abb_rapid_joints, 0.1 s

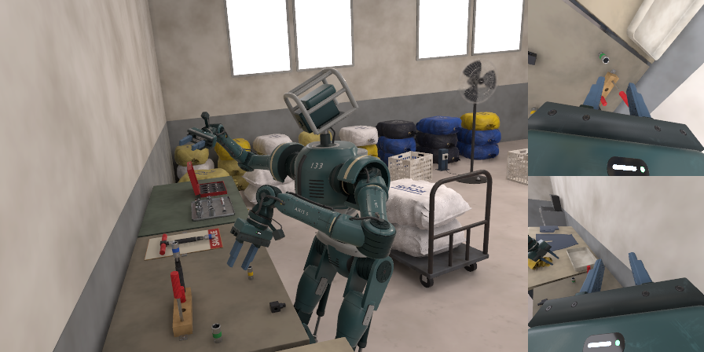R joints 12 81 27 121 -75 43 -21, 446 -298 514, 81 58 -9, 57 -74 36, 44. L joints 75 50 -64 115 63 -86 -29, 514 189 241, 52 -10 -85, 86 5 51, 40. Torso joints 403. Base. Camera 921 1096 747, -48 -84 -25, -85 51 -9
T_ROB_R: MoveAbsJ [12.1,81.1,27.4,121.4,-75.2,43.1,-21.4], vmax, fine, tool0;
T_ROB_R: g_MoveTo 44.4;
T_ROB_L: MoveAbsJ [74.8,50.3,-63.8,115.4,63.0,-86.1,-29.2], vmax, fine, tool0;
T_ROB_L: g_MoveTo 40.1;
Set_torso [402.9];
Set_base [0.0,0.0,0.0];

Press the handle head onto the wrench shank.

T_ROB_R: MoveAbsJ [16.5,83.1,13.3,120.9,-55.8,28.5,-38.1], vmax, fine, tool0;
T_ROB_L: MoveAbsJ [75.6,45.1,-68.7,116.4,57.3,-83.3,-41.3], vmax, fine, tool0;
Set_base [-0.1,-0.1,0.0];
